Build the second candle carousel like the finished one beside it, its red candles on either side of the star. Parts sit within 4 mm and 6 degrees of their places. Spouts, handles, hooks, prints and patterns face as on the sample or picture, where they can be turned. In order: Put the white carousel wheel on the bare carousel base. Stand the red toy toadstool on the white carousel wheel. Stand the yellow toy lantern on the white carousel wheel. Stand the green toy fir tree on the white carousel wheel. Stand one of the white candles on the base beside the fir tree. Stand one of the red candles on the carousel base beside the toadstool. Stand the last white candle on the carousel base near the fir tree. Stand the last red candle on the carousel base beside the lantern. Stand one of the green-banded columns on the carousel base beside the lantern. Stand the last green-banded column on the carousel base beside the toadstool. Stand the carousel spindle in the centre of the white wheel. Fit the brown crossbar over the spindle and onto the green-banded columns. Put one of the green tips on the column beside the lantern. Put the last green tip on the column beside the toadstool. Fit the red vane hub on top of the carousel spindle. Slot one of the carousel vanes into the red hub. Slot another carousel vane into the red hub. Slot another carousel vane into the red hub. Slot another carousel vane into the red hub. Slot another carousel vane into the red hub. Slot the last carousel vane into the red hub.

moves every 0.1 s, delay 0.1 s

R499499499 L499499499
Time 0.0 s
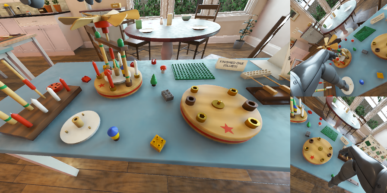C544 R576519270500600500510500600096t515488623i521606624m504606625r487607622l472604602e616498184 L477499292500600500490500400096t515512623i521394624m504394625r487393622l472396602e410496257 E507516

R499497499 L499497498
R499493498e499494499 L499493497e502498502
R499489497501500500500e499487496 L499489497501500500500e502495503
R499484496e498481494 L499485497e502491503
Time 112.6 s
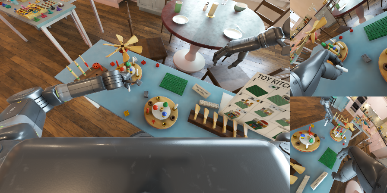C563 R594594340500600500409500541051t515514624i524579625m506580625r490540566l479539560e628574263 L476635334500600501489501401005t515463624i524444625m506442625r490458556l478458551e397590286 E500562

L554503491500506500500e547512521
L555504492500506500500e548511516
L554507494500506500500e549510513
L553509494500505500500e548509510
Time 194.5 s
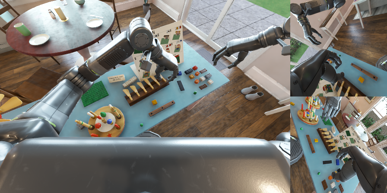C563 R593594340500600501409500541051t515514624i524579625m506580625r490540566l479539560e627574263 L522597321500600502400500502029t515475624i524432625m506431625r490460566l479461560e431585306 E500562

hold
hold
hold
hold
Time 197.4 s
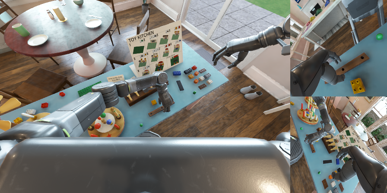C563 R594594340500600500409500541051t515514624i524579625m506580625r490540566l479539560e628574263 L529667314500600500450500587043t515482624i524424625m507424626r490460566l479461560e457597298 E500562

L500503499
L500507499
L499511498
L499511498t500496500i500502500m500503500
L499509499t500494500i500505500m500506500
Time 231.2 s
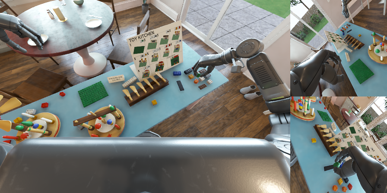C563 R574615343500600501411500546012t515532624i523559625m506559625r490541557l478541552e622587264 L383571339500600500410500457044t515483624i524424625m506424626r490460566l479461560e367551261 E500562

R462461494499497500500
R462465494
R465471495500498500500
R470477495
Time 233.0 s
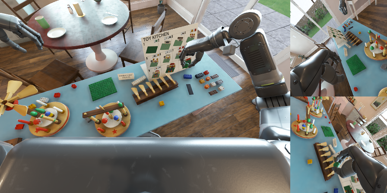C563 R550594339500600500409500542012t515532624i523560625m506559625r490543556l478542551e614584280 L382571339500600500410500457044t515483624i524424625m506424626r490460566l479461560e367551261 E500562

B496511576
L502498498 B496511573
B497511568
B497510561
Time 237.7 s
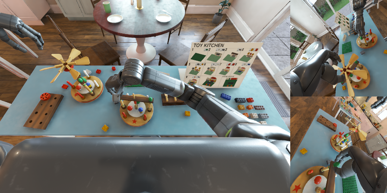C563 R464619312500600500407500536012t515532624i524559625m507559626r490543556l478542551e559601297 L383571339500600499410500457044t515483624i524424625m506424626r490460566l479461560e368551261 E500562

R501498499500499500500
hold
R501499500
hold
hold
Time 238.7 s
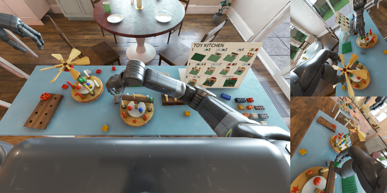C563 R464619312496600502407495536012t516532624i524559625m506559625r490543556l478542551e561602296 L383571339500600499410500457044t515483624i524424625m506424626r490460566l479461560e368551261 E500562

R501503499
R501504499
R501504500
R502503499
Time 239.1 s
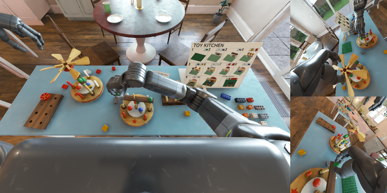C563 R463621313494600503407494536012t516532624i523559625m506558625r490543556l478542551e561604295 L383571339500600499410500457044t515483624i524424625m506424626r490460566l479461560e368551261 E500562

R502503499
R502505499t500513496l500500499
R501506500t500515495i499494498m500493497
R501506500t500516495i499493498
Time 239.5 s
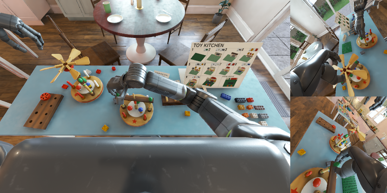C563 R463622313494600503407493535011t516532624i523559625m506558625r490543556l478542551e562604295 L383571339500600500410500457044t515483624i524424625m506424626r490460566l479461560e368551261 E500562

R502507499m500492497
R502507499
hold
hold
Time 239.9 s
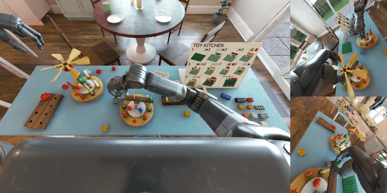C563 R463623313493600503407493535011t516533624i523559625m506558625r490543556l478542551e562604295 L383571339500600500410500457044t515483624i524424625m506424626r490460566l479461560e368551262 E500562

hold
R501502499t500508498i499496499m500496498
R501499499t501500500i500499500m500499500
R501498499t500499500i500501500m500501500
R501497500t500499500i500502500m500501500
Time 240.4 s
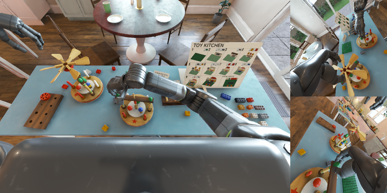C563 R463622313494600503407493536013t516531624i523560625m506559625r490543556l478542551e562604295 L383571339500600499410500457044t515483624i524424625m506424626r490460566l479461560e368551261 E500562

R501492499t500499500i500503500m500502500
R501487499t500505499i500499500m500498499r500497510l501497509
R501486498t501516496i499492498m500492497r500498508l501498507
R502491498t502525491i498488496m499488495r500500503l501500503
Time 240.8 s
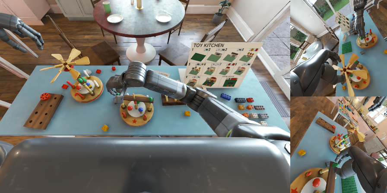C563 R463619313494600503407494536012t516533624i523561625m506559625r490540562l479539555e561603295 L383571339500600499410500457044t515483624i524424625m506424626r490460566l479461560e368551261 E500562

Rt502524490i498488496m499489495r500500497l501501498
Ri499492497m499492496r500500497
R502501500t499489504i501504502m501505503r500499504l500499504
R502502499t499491504i501503501m501504503
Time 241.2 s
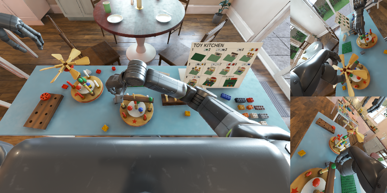C563 R464618312494600503407494536000t516547620i523555624m505551622r490541561l479540555e561602296 L383571339500600499410500457044t515483624i524424625m506424626r490460566l479461560e368551261 E500562

R502504499t500503499i500497499m500498500r500500502l500500502
R502506499t499496502i500500501m500503502r500500501l500500501
R502509500t500502500i500499500m500500501l500500499
R503512499m500501501r500500499
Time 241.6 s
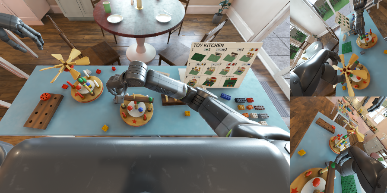C563 R464619313493600503407493535000t516541623i523556625m506553624r490540565l479539559e562603296 L383571339500600500410500457044t515483624i524424625m506424626r490460566l479461560e368551261 E500562

R503514499r500501498l500501498
R503514500
R503514500r500501498l500500498
R504515500
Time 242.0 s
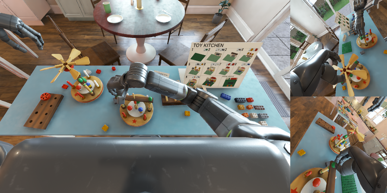C563 R464620313492600504407492535000t516543622i524558625m506553624r490541564l478540557e562604295 L383571339500600500410500457044t515483624i524424625m506424626r490460566l479461560e368551262 E500562

hold
R503514499
R502509499
R501503499
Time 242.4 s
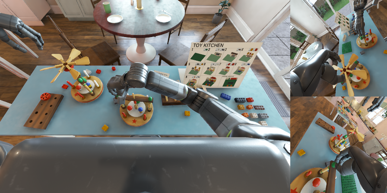C563 R464620313492600504407491535000t516543622i524558625m505553624r490541562l478539556e562604295 L383571339500600500410500457044t515483624i524424625m506424626r490460566l479461560e368551262 E500562

R500499499
R500496499i499498500
R500494499t499497500i499501500m501503500l501500501
R501493499t499491501i500505500m501509501r500500502l501500502
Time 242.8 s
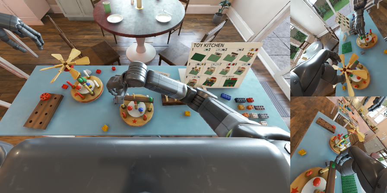C563 R464619312494600503407494536000t516542623i523557625m506553624r490541562l478539556e562603295 L383571339500600499410500457044t515483624i524424625m506424626r490460566l479461560e368551261 E500562

R501495499t499487502i501508501m500511501r500499503l500500502
R501497499i501507501m500509501r500499503l500500502
Rl500500502
hold
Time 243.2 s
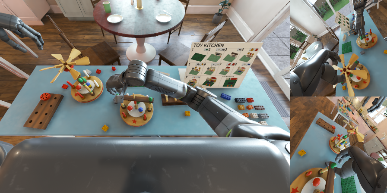C563 R464618312494600503407494536020t515530625i524565626m506564625r490540566l479539559e561603296 L383571339500600499410500457044t515483624i524424625m506424626r490460566l479461560e368551261 E500562

hold
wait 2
R503487500 L494502506500495500500t500505500i499494500m500495500
R506475501 L485506515500489500500t500511500i499489500m500489500
R517465504500501499500 L474513524500483500500t500514500i500486500m500486500
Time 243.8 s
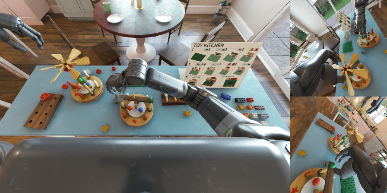C563 R464615313494600503407494536022t515529625i524565626m506565625r490540566l479539560e561602297 L381572341500600499412500453050t515485625i524421625m506421626r490460566l479461560e368551262 E500562

R531464509 L467519529500479500500i500490500
R544467513500501499500 L462524528500476501500
R550475514499501499500 L462526524501476501500
R552481514499501499500 L460529516501475501500
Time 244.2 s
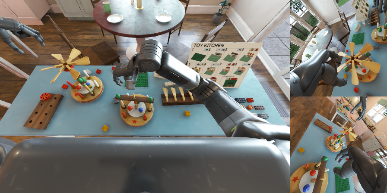C563 R478601317495600503407495537022t515529625i524565626m506565625r490540566l479539560e568596301 L367581352501600499430499429074t515497625i524409625m506409626r490460566l479461560e370552267 E500562

R554485515500501499500 L458533509501475501500
R553489515500501499500 L458534500501475501500
R554491516499501498500 L459536494501475501500
R555493516 L461537488501474501500
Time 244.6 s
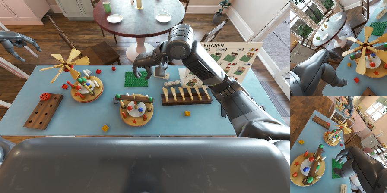C563 R500596323496600502408496538022t515529625i524565626m506565625r490540566l479539560e585592298 L349596355501600499460499409074t515498624i524409625m506409626r490460566l479461560e370556267 E500562

R555494516499501499500 L465537483501475500500
R556496516e534494480 L468538479501475500500e491502474
R556497516500501499500 L470539477500475501500
R555498516500501498500 L472541476500475501500
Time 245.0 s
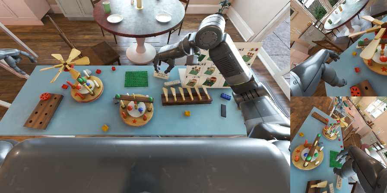C563 R523593331498600501408497540022t515529625i524565626m506565625r490540566l479539560e601588291 L334612348501600500495500400074t515498624i524409625m506409626r490460566l479461560e367558257 E500562

R553498516 L475542476500476500500
R547500514499501499500 L478544477500476500500
R539500512 L481545478500475501500
R528500508500501499500 L484548481500475501500
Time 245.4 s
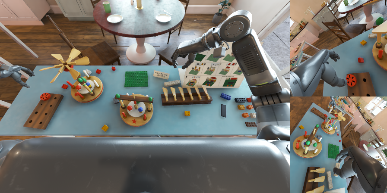C563 R543593338499600501409499541022t515529625i524565626m506565625r490540566l479539560e612584283 L323631338501600500530499405074t515498624i524409625m506409626r490460566l479461560e365560250 E500562

R517500505 L487548485500476501500
R509501503 L491547489500478500500
L495541494501480500500
L498530497500486500500
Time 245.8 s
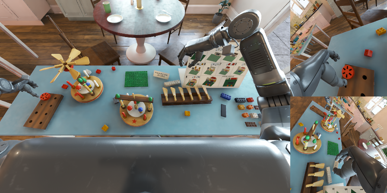C563 R550594340500600501409500541022t515529625i524565626m506565625r490540566l479539560e615583280 L318651332501600500560500420074t515498624i524409625m506409626r490460566l479461560e367565252 E500562

R501499499 L500520499500492501500
L501510499500496501500
L501505499
hold
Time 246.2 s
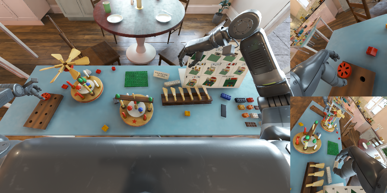C563 R550593340500600501409500542022t515529625i524565626m506565625r490540566l479539560e616583280 L318659332500600500569500427074t515498624i524409625m506409626r490460566l479461560e369571256 E500562

L501500500
hold
hold
hold
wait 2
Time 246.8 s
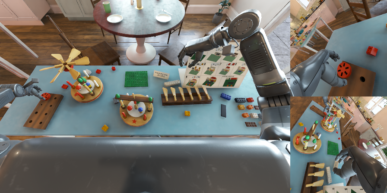C563 R550593340500600501409500542022t515529625i524565626m506565625r490540566l479539560e616583280 L318660332500600500569500427074t515498624i524409625m506409626r490460566l479461560e369572256 E500562

L501497499
hold
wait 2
L501503500
L501507500
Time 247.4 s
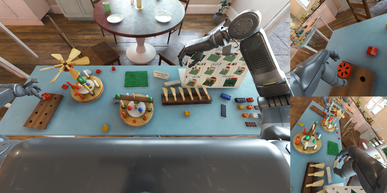C563 R550593340500600501409500542022t515529625i524565626m506565625r490540566l479539560e616583280 L318659332500600500569500427074t515498624i524409625m506409626r490460566l479461560e369571256 E500562

L501512500
L500514500t500498500i500503500m500503500
L501512500t500496500i500506500m500505500
L501506500t500496500
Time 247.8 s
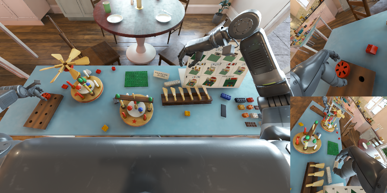C563 R550593340500600501409500542022t515529625i524565626m506565625r490540566l479539560e616583280 L318665332500600500569500427073t515498624i524409625m506410626r490460566l479461560e371575258 E500562

Lt500496500i500505500m500505500
R501499499 Lt500496500i500505500m500505500
Lt500496500i500505500m500505500
Lt500496500i500505500m500505500
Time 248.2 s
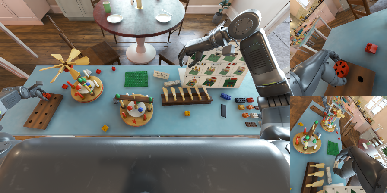C563 R550593340500600501409500542022t515529625i524565626m506565625r490540566l479539560e616583280 L318666332500600500569500427061t515493624i524417625m506416626r490460566l479461560e372577259 E500562

Lt500496500i500505500m500506500
Lt500496500i500505500m500506500
Lt500498500i500501500m500501499
Lt501490500i500503500m500503499r500500499l500499498
L501497499t501483498i499506499m500506498r500500497l501500497
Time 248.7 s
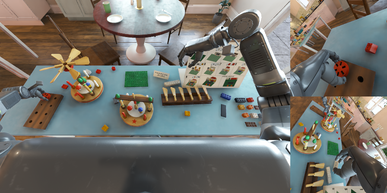C563 R550593340500600501409500542022t515529625i524565626m506565625r490540566l479539560e615583280 L318666332500600500569500427054t515491625i524422625m506422626r490460566l479461560e372577259 E500562

L501487499t501481498i499508499m500508498l501499497
L501474499500502500500t501481498i499510499m500510498r500500497l501499497e489479491
L501458500500511500500r500500497
L504447500500521500500l500500498
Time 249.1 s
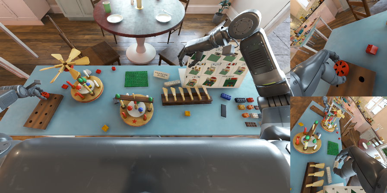C563 R550593340500600501409500542022t515529625i524565626m506565625r490540566l479539560e616583280 L318662332500600500568500426052t515488625i524421625m506421625r490460562l479460556e370573257 E500562

L507441502500528500500r500500497l500500498
L511441504500530500500
L515443507500529500500r500499497l500499498
L518442509500529499500
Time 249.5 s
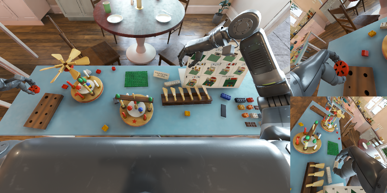C563 R550593340500600501409500542022t515529625i524565626m506565625r490540566l479539560e616583280 L320640333499600499539500408052t515488625i524422626m506422625r491460559l479460554e365562249 E500562

L521445510500528499500
L524447511500527500500r499499499l500499499
L528449513500527500500
L531452514500526499500
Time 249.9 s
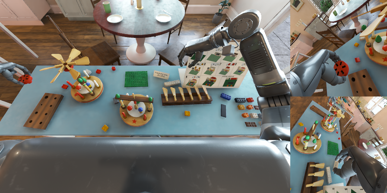C563 R550594340500600501409500542022t515529625i524565626m506565625r490540566l479539560e616583280 L328617337499600500499500400052t515488625i524422626m506422625r490459557l479459552e364557248 E500562

L534455514500525499500r500499499l500500499
L537456514500524500500e504495520
L540459515500524500500e506494523
L542461515500523500500
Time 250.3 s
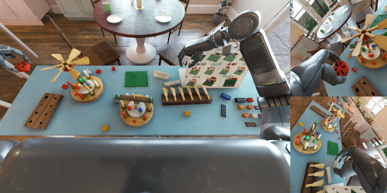C563 R550594340500600501409500542022t515529625i524565626m506565625r490540566l479539560e616583280 L341599343499600500463500407052t515488625i524422626m506422625r490458556l478458551e366556254 E500562

L544465514500522500500
L546466513500522500500
L548469511500522500500
L550471509500521499500
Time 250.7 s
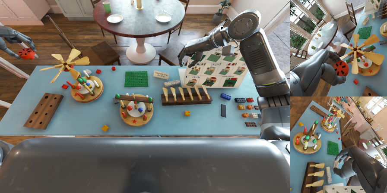C563 R550594340500600501409500542022t515529625i524565626m506565625r490540566l479539560e616583280 L359584350499600500435500424052t515488625i524422626m506422625r490458556l478458551e369554265 E500562

L552474507499520499500
L553476505499520500500
L554479502500519500500e510495519
L556480499500519500500t500481497r500499500e509494514
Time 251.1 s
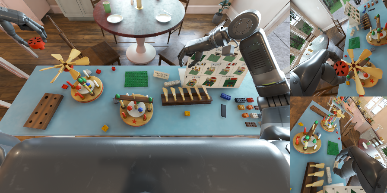C563 R549594340500600501409500542022t515529625i524565626m506565625r490540566l479539560e615583280 L380573353499600500415499447052t515488625i524422626m506422625r490458556l478458551e374552274 E500562

L555484496500518500500
L557486493500518499500
L556489490500517499500
L556491486500516500500
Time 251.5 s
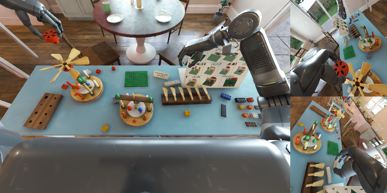C563 R549593340500600501409500542022t515529625i524565626m506565625r490540566l479539560e615583280 L403566353499600500404499472052t514488624i524422626m506422625r490457556l478458551e377550280 E500562

L555494483500516500500
L555497481500516499500
L554500478500515499500e508504509
L553502475500514499500
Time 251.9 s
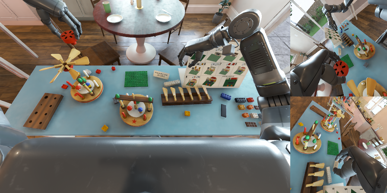C563 R549593340500600501409500542022t515529625i524565626m506565625r490540566l479539560e615583280 L426564347499600501400499495052t514488624i524422626m506422625r490457556l478458551e381552285 E500562

L550505473500513500500
L550509471499514500500
L548511470499513500500
L546513470500512499500
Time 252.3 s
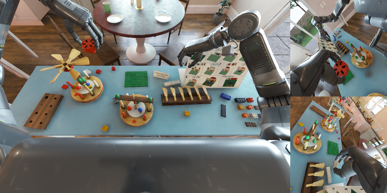C563 R549594340500600501409500542022t515529625i524565626m506565625r490540566l479539560e615583280 L448567336499600501401499516052t514488624i524422626m506422625r490457556l478458551e385555290 E500562

L545517469500512499500e512509510
L542521468500511499500e513510510
L540525468500510499500e513514509
L537530470500510499500e515517509
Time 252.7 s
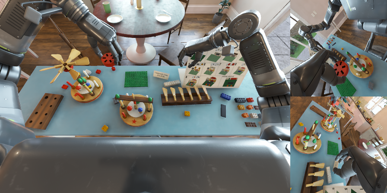C563 R549594340500600501409500542022t515529625i524565626m506565625r490540566l479539560e615583280 L467574324500600501405499532052t514488624i524422626m506422625r490457556l478458551e390559294 E500562

L533535473500509500500
L528540476500509500500
L519542482500508500500
L512540488500506499500
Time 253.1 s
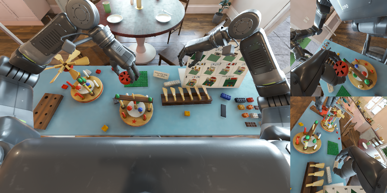C563 R549594340500600501409500542022t515529625i524565626m506565625r490540566l479539560e615583280 L481589313499600501411499545052t514488624i524422626m506422625r490457556l478458551e396567297 E500562

L505532494500504499500
L501522497
L500511499500501500500t502482497
L499505499
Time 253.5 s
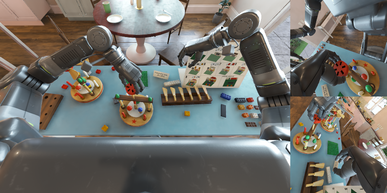C563 R549594340500600501409500542022t515529625i524565626m506565625r490540566l479539560e615583280 L485603310500600501414500551052t514488624i524422626m506422625r490457556l478458551e397575296 E500562

hold
L499500499
hold
hold
hold
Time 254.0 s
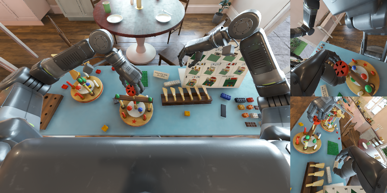C563 R549594340500600501409500542022t515529625i524565626m506565625r490540566l479539560e615583280 L485604310500600500414500551052t515488624i524422626m506422625r490457556l478458551e397576295 E500562

hold
hold
L499500499
L498500499
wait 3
